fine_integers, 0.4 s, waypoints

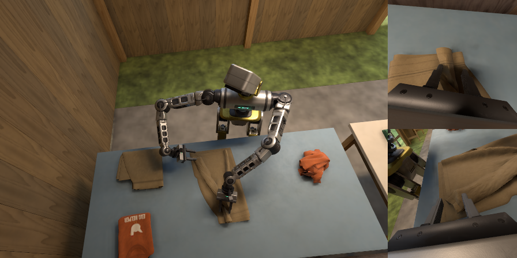R 331 -288 44, -19 83 -53, 98 22 -1, 45. L 654 -65 40, 69 -4 -73, -6 -100 -1, 45. Base. Camera 943 -115 1426, -50 -13 -85, -14 99 -6
33108,-28849,4414,-13981,-17392,-7632,4511,65372,-6481,4001,29045,-994,11539,4469,0,0,0

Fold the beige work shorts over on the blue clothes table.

34190,-32976,8442,-14614,-17976,-7139,4511,63593,-6786,9048,29311,-723,10980,4470,-11,0,0
